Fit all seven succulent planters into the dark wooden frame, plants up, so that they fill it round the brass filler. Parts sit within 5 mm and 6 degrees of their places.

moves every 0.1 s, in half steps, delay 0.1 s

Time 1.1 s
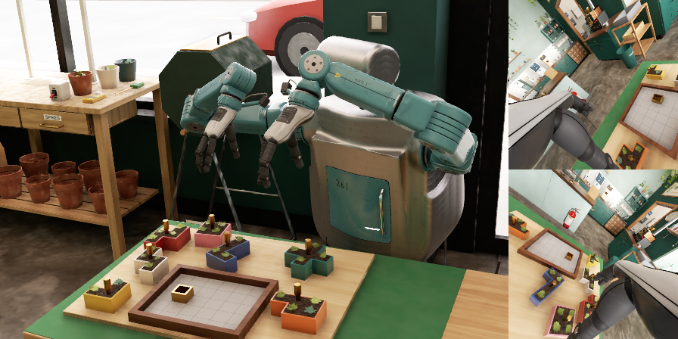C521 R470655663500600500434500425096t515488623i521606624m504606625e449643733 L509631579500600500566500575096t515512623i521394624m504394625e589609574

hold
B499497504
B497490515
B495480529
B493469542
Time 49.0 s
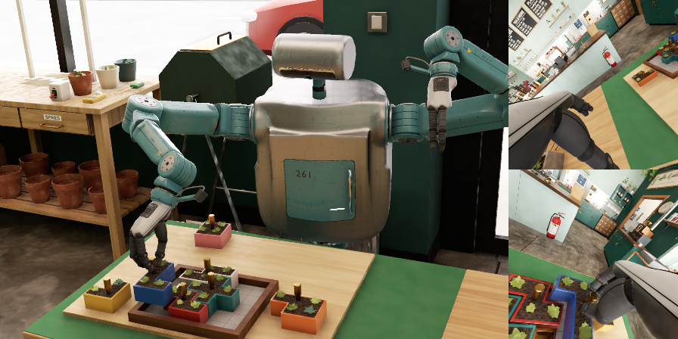C521 R433686586503599484425492434006t515534624i523557626m506554624e420625676 L598631622500600500518500598096t515512623i521394624m504394625e661626658

R500514500500498500500
R498508501
R500502500
hold
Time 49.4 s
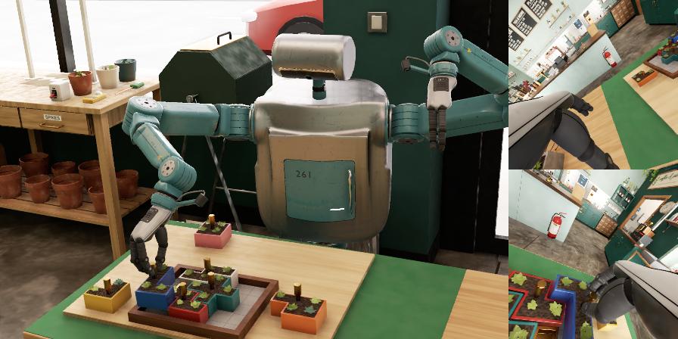C521 R433689586503599484426492433006t515534624i524557626m506554625e420626675 L598631622500600500518500598096t515512623i521394624m504394625e661626658

hold
R503500503501506502500
R504502505499512504500
R503506503499508504500
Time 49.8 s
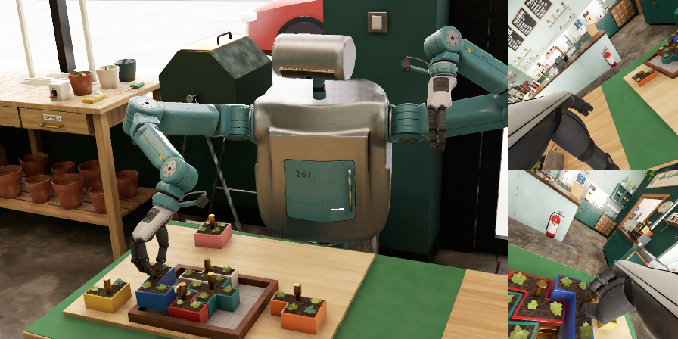C521 R434689586502599484424491435006t515534624i524557626m506554625e420626675 L598631622500600500518500598096t515512623i521394624m504394625e661626658

R503510501
R504508501t502517494i496486494m500495497
R509504501
R506504500
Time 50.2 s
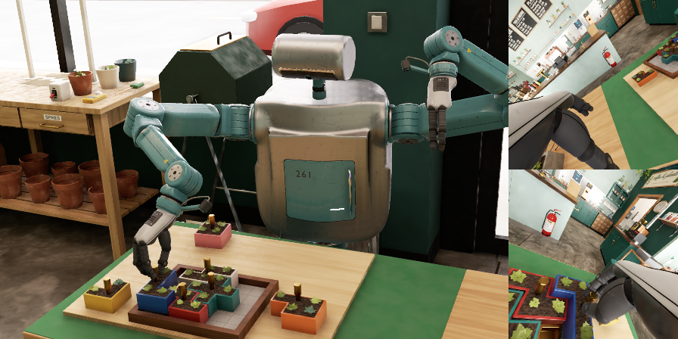C521 R435691587500599484423490437006t515534624i523557626m506554625e421627673 L598631622500600500518500598096t515512623i521394624m504394625e661626658

R502508499
R497516499
R496520499
R497516499
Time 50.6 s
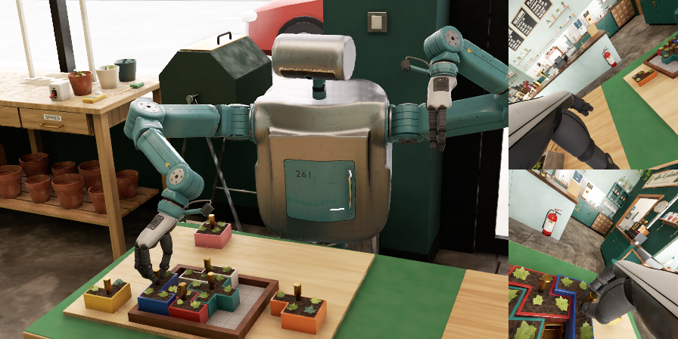C521 R435695586500599484423490437006t515534624i523557626m506555625e421629672 L598631622500600500518500598096t515512623i521394624m504394625e661626658

R500508500
R500504500
hold
hold
hold
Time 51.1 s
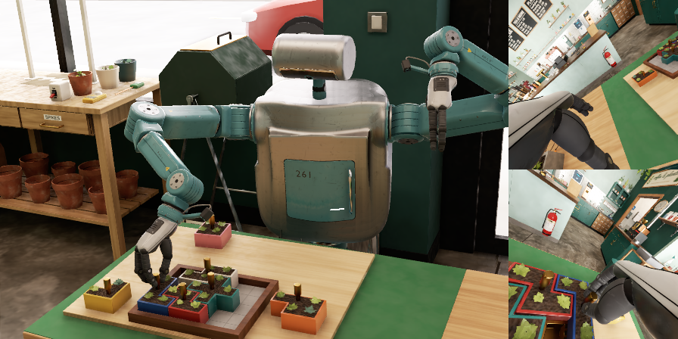C521 R435696586500599484423490437007t515533624i524557626m506555625e421629672 L598631622500600500518500598096t515512623i521394624m504394625e661626658

Rt501509497i499493497m500498499
Rt501500500i500499500m500499500
Rt500499500i500501500m500501500
Rt500499500i499502500m500502500
Rt500499500i499502500m500503500
Rt500498500i499502500m500503500
Rt500491500i500511499m500512500
R500502500i501509499
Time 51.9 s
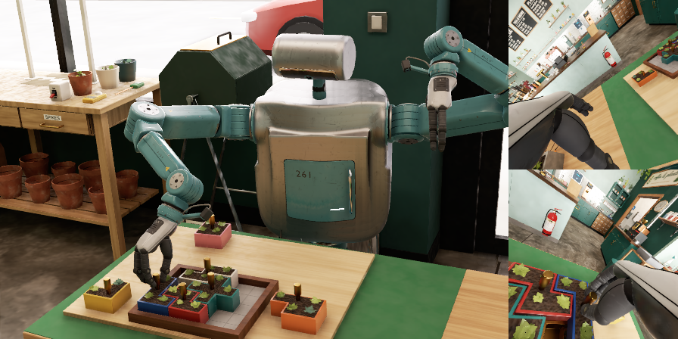C521 R435696586500599484423490437012t515531624i523560626m506558625e421629672 L598631622500600500518500598096t515512623i521394624m504394625e661626658

Rt500495500
Rt500500501i501501500
Rt500501500
hold
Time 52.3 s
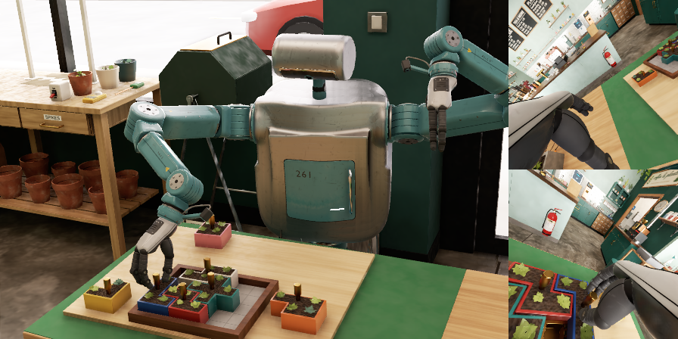C521 R435696586500599484423490437028t515525624i524568625m506568625e421629672 L598631622500600500518500598096t515512623i521394624m504394625e661626658

hold
R500488500
R500474500e503480503
R498450501502502499500
R492432501504510499500
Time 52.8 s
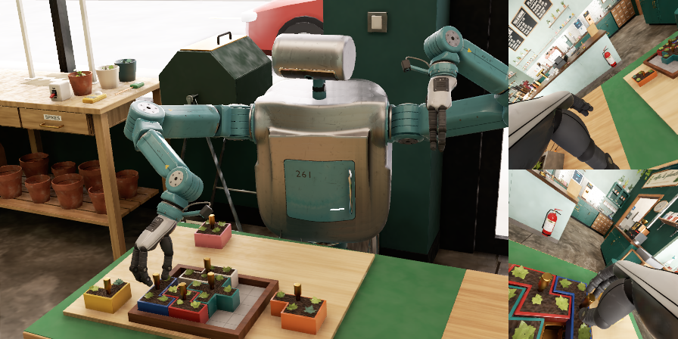C521 R434693586500599484423490437028t515525624i524568625m506568625e421626673 L598631622500600500518500598096t515512623i521394624m504394625e661626658

R461438498508530497500
R433458495513552496500
R416488494517562494500
R412512496515560495500
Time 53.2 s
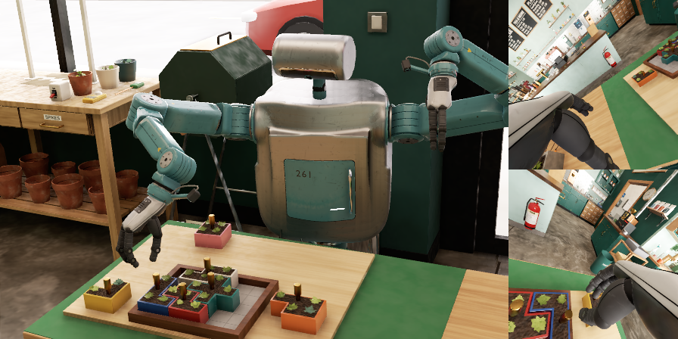C521 R427682586500599490411495455028t515525624i524568625m506568625e424623671 L598631622500600500518500598096t515512623i521394624m504394625e661626658

R423520496512550498500e538520456
R438518497509536501500
R455510498505518503500
R471508501503506501500
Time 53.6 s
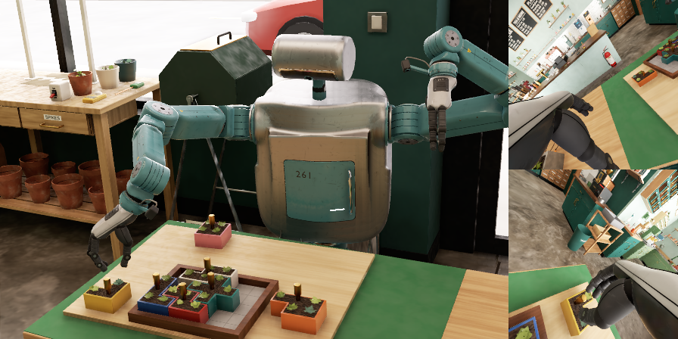C521 R409685586500600500400500492028t515525624i524568625m506568625e432628661 L598631622500600500518500598096t515512623i521394624m504394625e660626658

R485504501
hold
hold
hold
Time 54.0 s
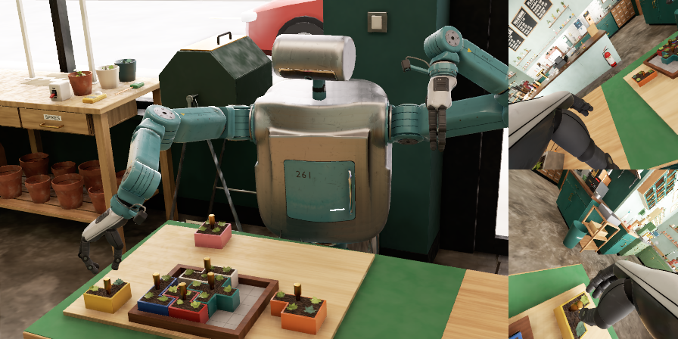C521 R406686586500600501400500493028t515525624i524568625m506568625e432629661 L598631622499600500518500598096t515512623i521394624m504394625e660626658

R500512500498500501500
R499528498
R499544498
R499550498
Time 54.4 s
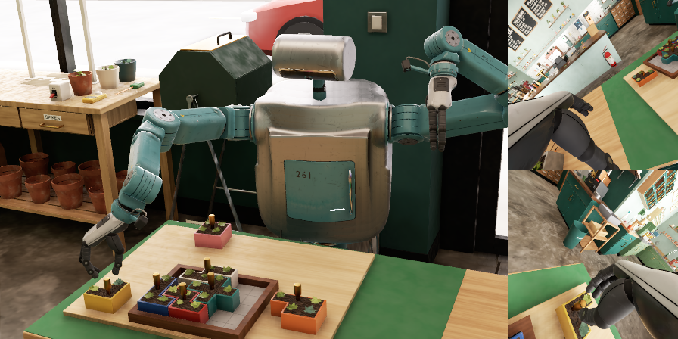C521 R406690586500600500400500493028t515525624i524568625m506568625e432630661 L598631622500600500518500598096t515512623i521394624m504394625e660626658

R500542500498500501500
R500526500
hold
R500504500
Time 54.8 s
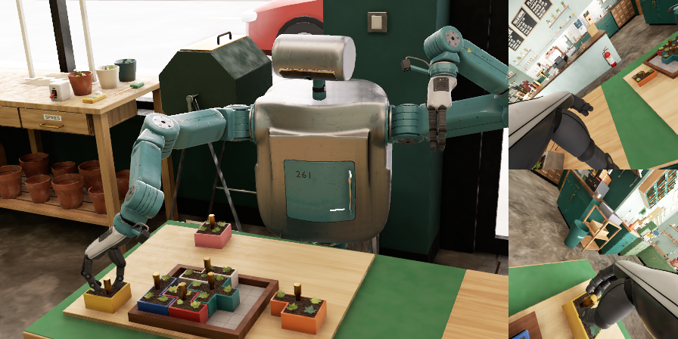C521 R406697586500600499400499493028t515525624i524568625m506568625e431635660 L598631622500600500518500598096t515512623i521394624m504394625e660626658

hold
R500500500
Rt500502500i500497500m500498500
Rt500504500i500495500m500496500
Ri500495500
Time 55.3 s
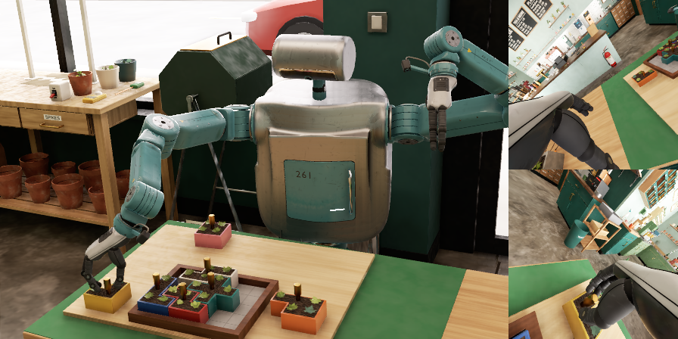C521 R406697586500600499400500493026t515526624i524567625m506568625e431635660 L598631622500600500518500598096t515512623i521394624m504394625e660626658

Rt500504500i500495500m500496500
Rt500504500i500495500m500496500
Ri500495500m500496500
Rt500503500i500495500m500496500
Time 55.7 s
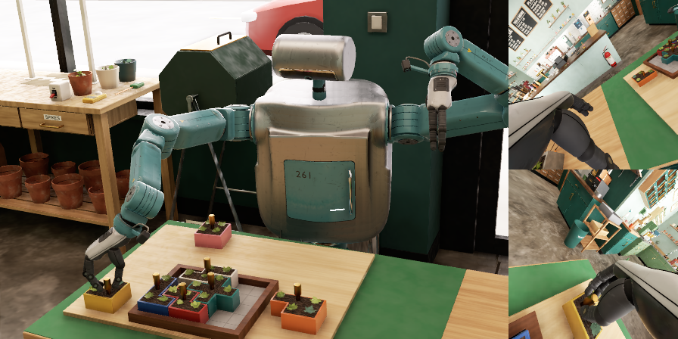C521 R406697586500600499400500493015t515531624i524560626m506562625e431635660 L598631622500600500518500598096t515512623i521394624m504394625e660626658

Rt500504500i500495500m500496500
Rt500499500i500494500m500496500
Ri499499499m500496500
Ri499500499m500496500
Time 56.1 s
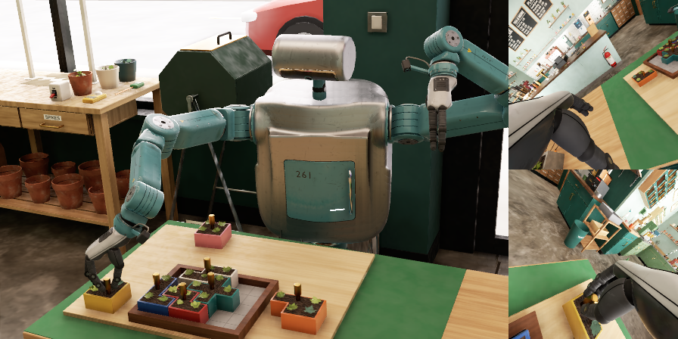C521 R406697585500600499400500493010t515532624i525557626m506558625e431635660 L598631622500600500518500598096t515512623i521394624m504394625e660626658

Rm500496500
Rt501505499i499496499m500499499
Rt501512497i499492498m500496497
Rt502519494i498489497m500493496
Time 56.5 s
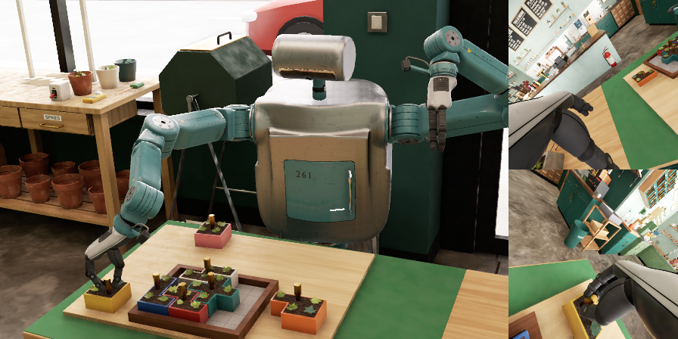C521 R406697586500600499400500493010t515531624i524556625m506556625e431635660 L598631622500600500518500598096t515512623i521394624m504394625e660626658

Rt501514496i499492497m500495497
R500498500t501513496
R500492500
R500484500
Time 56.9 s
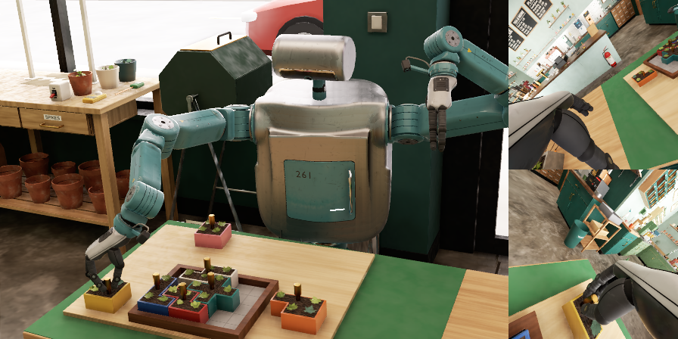C521 R406697586500600499400500493007t515533624i525555625m507556624e431634660 L598631622500600500518500598096t515512623i521394624m504394625e660626658

R500466500t502514496m499495498
R500450500t502512496e505472503
R500432500t503514495i497492497
R500420500t503516495i497491497m500493497
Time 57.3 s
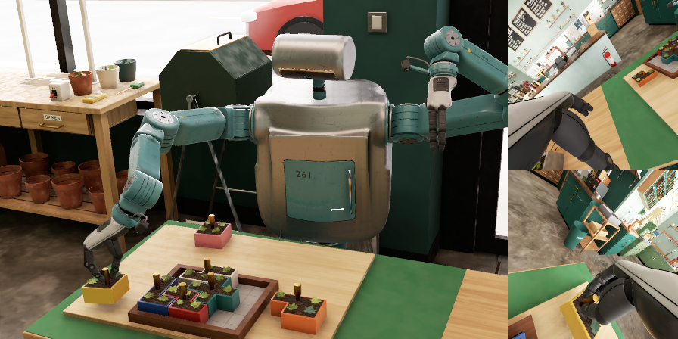C521 R406687585500600499400500493007t515533624i525555625m506555625e432629661 L598631622500600500519500598096t515512623i521394624m504394625e661626658

R500424500t503518494i497490496
R500432500t503517494
R500452500i497489495
R502470499m499493496
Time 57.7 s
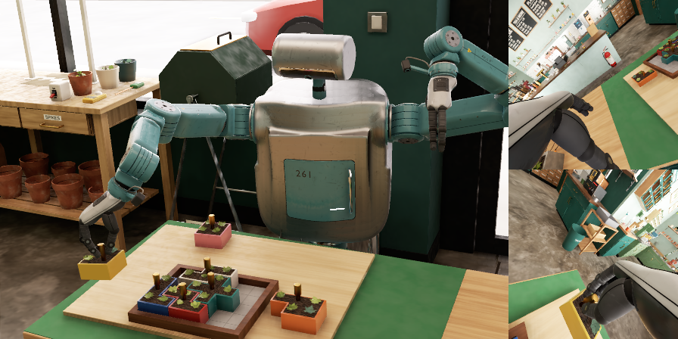C521 R406673586500600499400500493006t515534624i524555625m507555625e433624662 L598631622500600500518500598096t515512623i521394624m504394625e661626658

R500486500
hold
hold
hold
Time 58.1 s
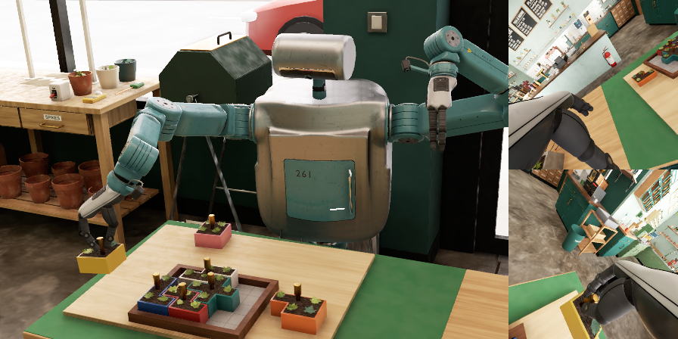C521 R406672585500600499400500493006t515534624i524555625m506555624e433624662 L598631622500600500518500598096t515512623i521394624m504394625e661626658

R503498501500494500500
R508498504500484500500
R512498511500470500500e470484535
R518498515500456500500e457484548
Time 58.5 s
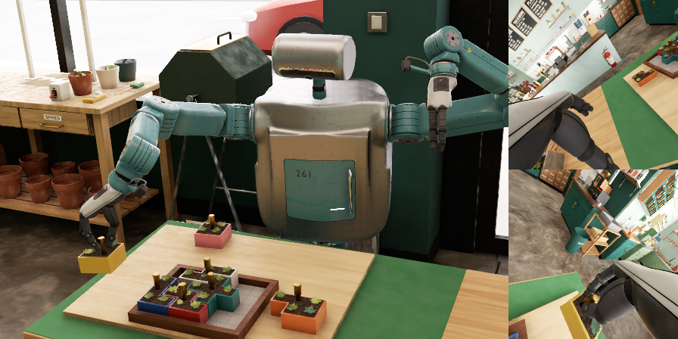C521 R407672586500600499401499484006t515534624i524555625m506555624e432623663 L598631622499600500518500598096t515512623i521394624m504394625e661626658

R523498518499444498500e449490561
R525498519499436498500e447500564
R526498521499432498500e450508565
R525498519497432499500e456508565
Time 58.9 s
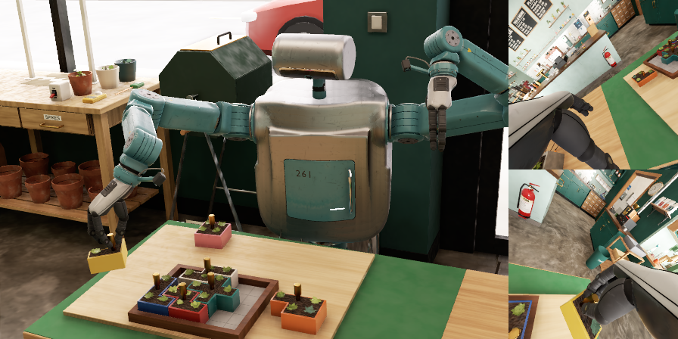C521 R413672591501600499421500439006t515534624i524555625m506555624e419622679 L598631622499600500518500598096t515512623i521394624m504394625e661626658

R525498519497432499500
R526498521497432499500
R526500521497432499500i497488495m500494497
R526500521497432499500
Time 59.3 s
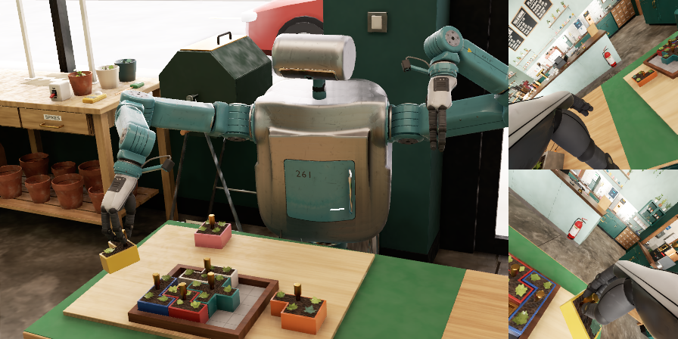C521 R418672594502600497455498411006t515534624i524555625m506555624e413624688 L598631622499600500519500598096t515512623i521394624m504394625e661626658

R525498519497432499500
R525498519498432501500
R524500522498432501500e492514515
R526498521498432501500e496510506
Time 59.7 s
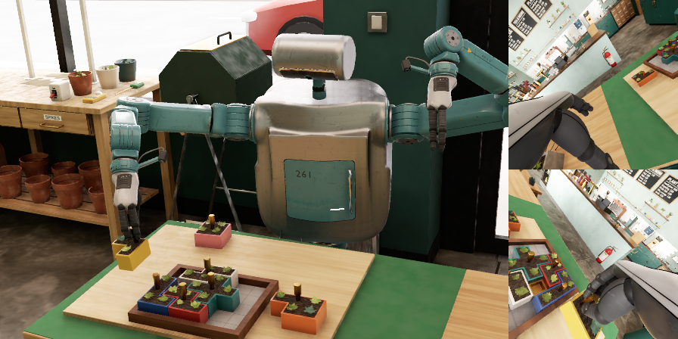C521 R424672599504600497510497401006t515534624i524555625m506555624e408630695 L598631622499600500518500598096t515512623i521394624m504394625e660626658

R526498521496432501500e497512499
R526500521496432501500e497512492
R525500519496432501500
R525498519496430501500
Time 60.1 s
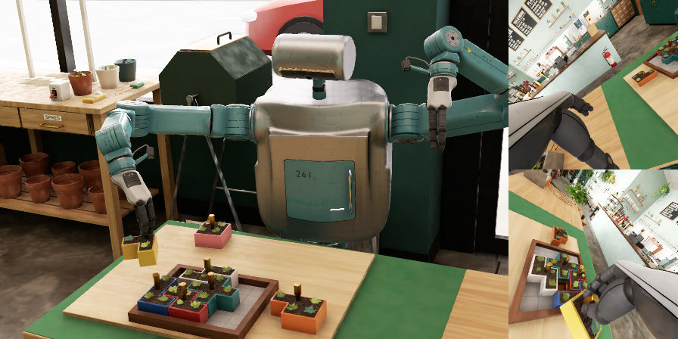C521 R430672603505600496557494418006t515534624i524555625m506555624e408633694 L598631622500600500518500598096t515512623i521394624m504394625e660626658

R526498521496430501500
R526498521494432502500
R528500520494432502500
R528500520496432501500e519496462
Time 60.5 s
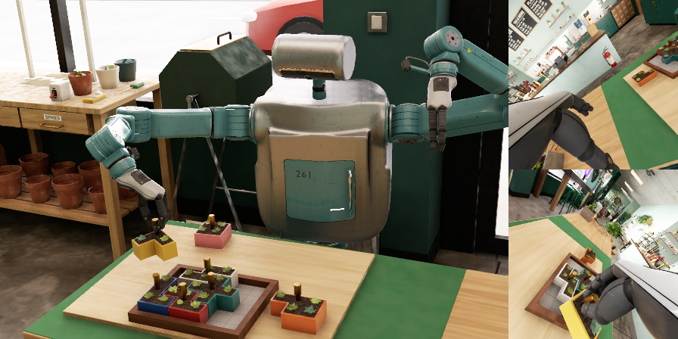C521 R436672608506600495590493457006t515534624i524555625m506555624e411635687 L598631622500600500518500598096t515512623i521394624m504394625e660626658

R528500522496432501500i497487495m500495498e521492461
R532502525494438502500
R536520526496458501500
R534538527498480501500
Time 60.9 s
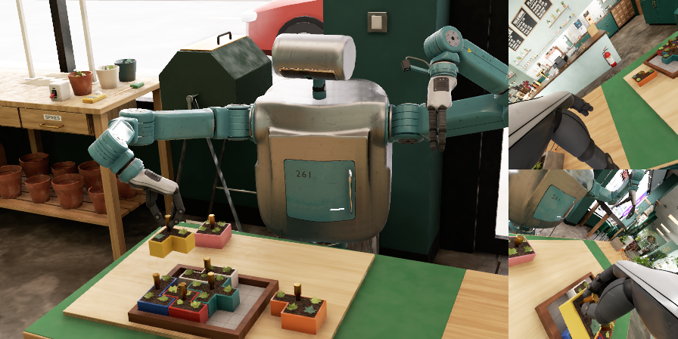C521 R443673613507600494600493498006t515534624i524555625m506556625e413635682 L598631622500600500518500598096t515512623i521394624m504394625e661626658

R520546516
R506542506
R500532500500500500500
R500518500
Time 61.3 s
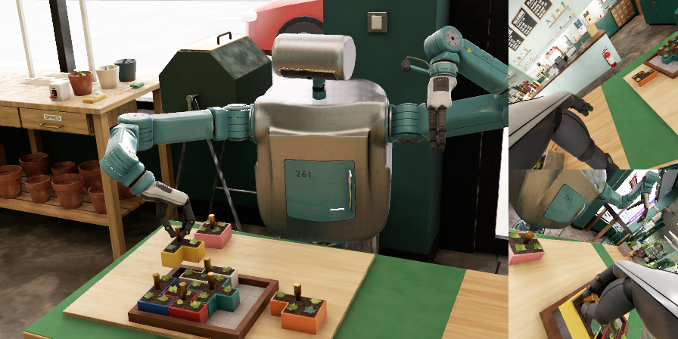C521 R445682615507600494600493501006t515534624i524555625m506556625e412638683 L598631622500600500518500598096t515512623i521394624m504394625e661626658

R500508500
hold
R500498500
hold
hold
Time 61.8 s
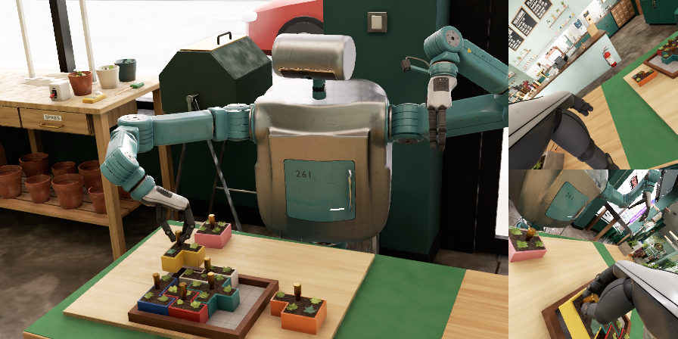C521 R445684615507600494600493501006t515534624i524555625m506556625e412639683 L598631622500600500518500598096t515512623i521394624m504394625e661626658

hold
R500504500497502497500
R499508503494504494500
R499512503496504495500
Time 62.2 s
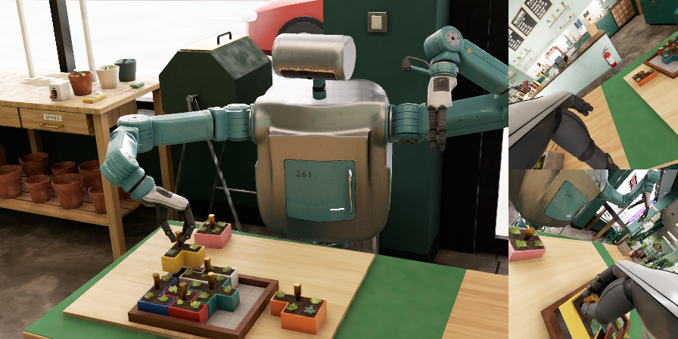C521 R445685615509599492600491500006t515534624i524555625m506556625e411640685 L598631622500600500518500598096t515512623i521394624m504394625e661626658

R500514500
R503516495
R504516492
R504510494
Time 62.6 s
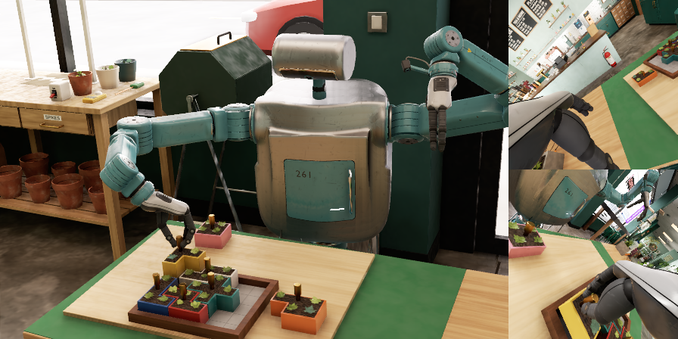C521 R446688614510599492599490499006t515534624i524555625m506556625e411642685 L598631622500600500518500598096t515512623i521394624m504394625e661626658

R501502497
hold
hold
R500500500
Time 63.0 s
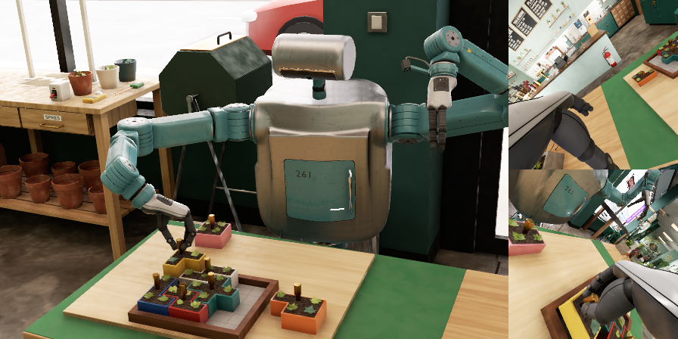C521 R446689614510599492599490499006t515534624i524555625m506556625e411642684 L598631622500600500518500598096t515512623i521394624m504394625e661626658

R500502500t504517495i496486494
R500506500
R500508500e500496500
R501506497
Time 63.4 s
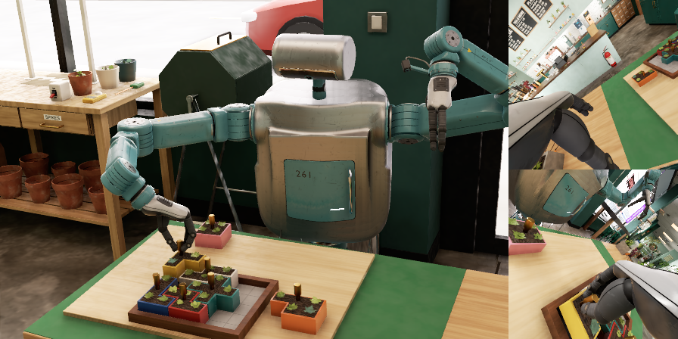C521 R446690614510599492599490499007t515533624i524555625m506555625e411642684 L598631622500600500518500598096t515512623i521394624m504394625e661626658

R503504495
R503506497
R502510499
R499516503
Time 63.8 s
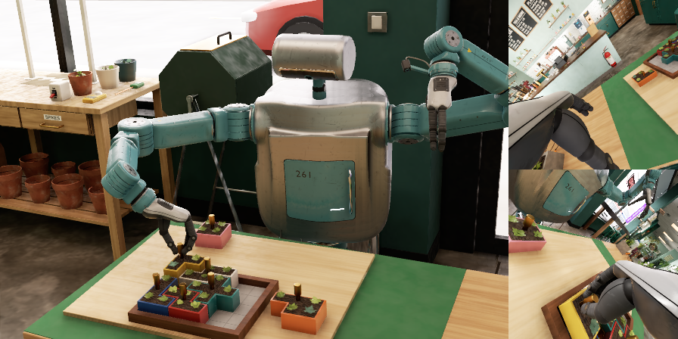C521 R446692613510599492599490499007t515533624i523555625m506555625e412642683 L598631622500600500518500598096t515512623i521394624m504394625e660626658

R497520505
R497516503
R498512501
R500506500
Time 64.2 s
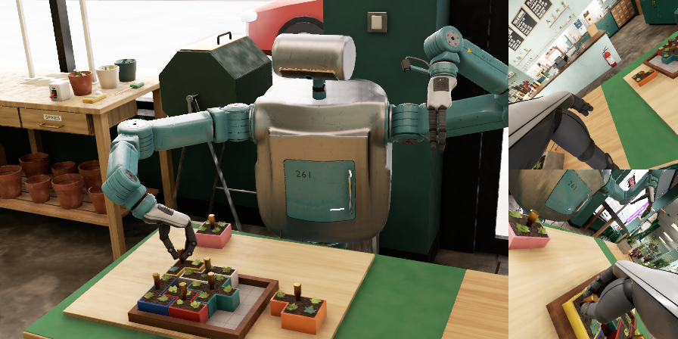C521 R446695614510599492599490499007t515533624i523555625m506555625e411644684 L598631622500600500518500598096t515512623i521394624m504394625e660626658

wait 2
Rt503513496i498489496m500497499
Rt501505499i499496499m500499500
Rt500499500i500501500m500501500
Rt500499500i499501500
Rt500498500i499502500m500502500
Rt500498500i500502500m500502500
Rt500495499i500507499m500507499
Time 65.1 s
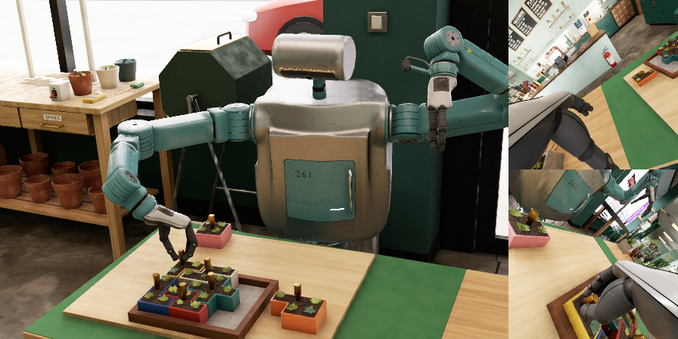C521 R446696614510599492599490499011t515531624i523558626m506558625e411644684 L598631622500600500518500598096t515512623i521394624m504394625e660626658

Rt500493500i500510499m500512499
Rt500495500i500510499m500512499
Ri500505500m500505500
Rm500500501
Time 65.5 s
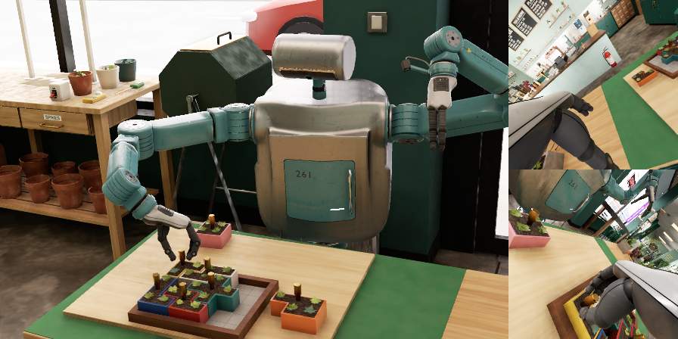C521 R446696614510599492599490499027t515525624i523567625m506569625e411644684 L598631622500600500518500598096t515512623i521394624m504394625e660626658

hold
hold
R500490500
R500476500t501501500
R501452504
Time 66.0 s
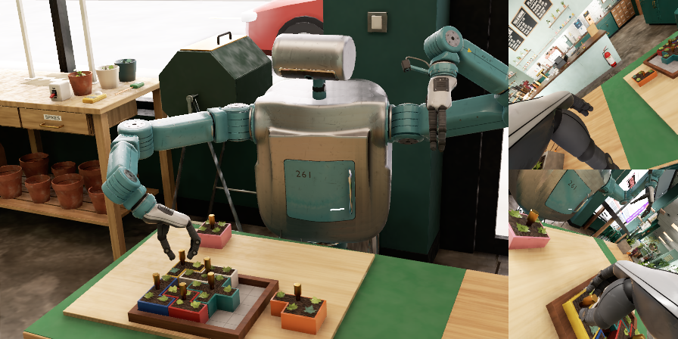C521 R446693614510599491599490499029t515525624i523569625m506569625e411643684 L598631622500600500518500598096t515512623i521394624m504394625e660626658

R504434511
R511436539501492504500e490472527
R519454570502484506500e483478544
R526482590503480508500e480490553
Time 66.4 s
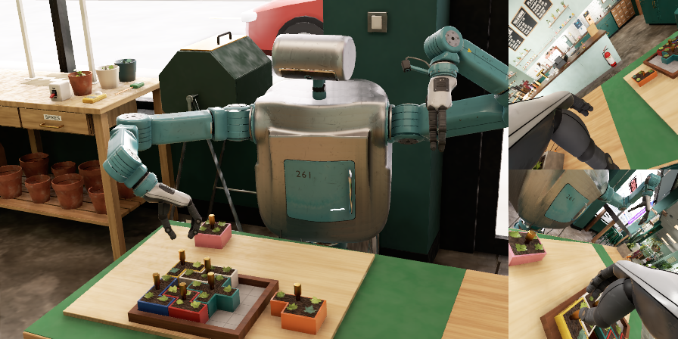C521 R448681622508599492600492505028t515525624i523569625m506569625e409638690 L598631622499600500518500598096t515512623i521394624m504394625e660626658

R529504600504478507500e480500559
R530516604506478506500
R530516602506476506500
R529516600506478506500
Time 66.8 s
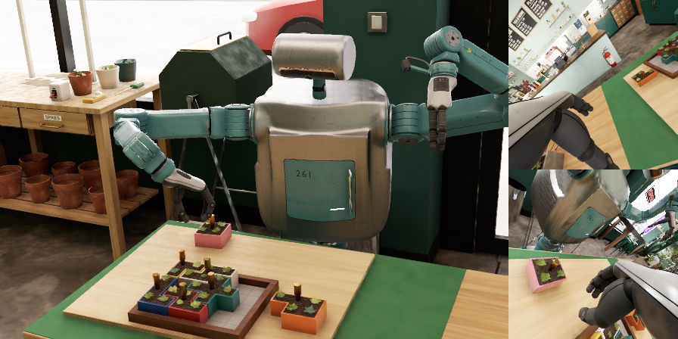C521 R454683644503600496598498521028t515526624i523569625m506569625e405640702 L598631622499600500519500598096t515512623i521394624m504394625e661626658

R527516594506480506500
R523514581506484504500
R520510565503490501500
R513506544502494499500
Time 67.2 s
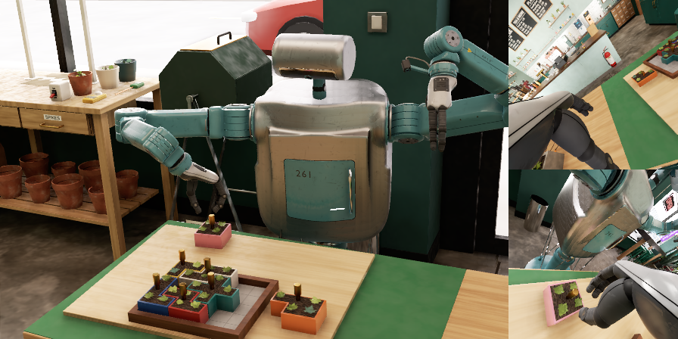C521 R459685660500600499595501532028t515526624i523569625m506569625e404641710 L598631622499600500518500598096t515512623i521394624m504394625e661626658

R507504527502498499500
R504502511
hold
hold
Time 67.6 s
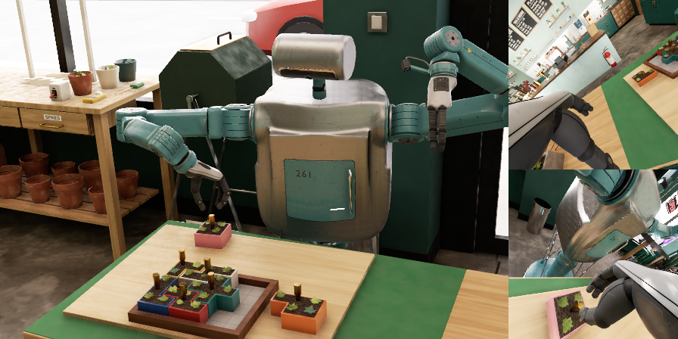C521 R460686665500600499594500533028t515526624i523569625m506569625e404642715 L598631622499600500518500598096t515512623i521394624m504394625e661626658

R500514500
R500530500
R500544500
R500548500502500499500
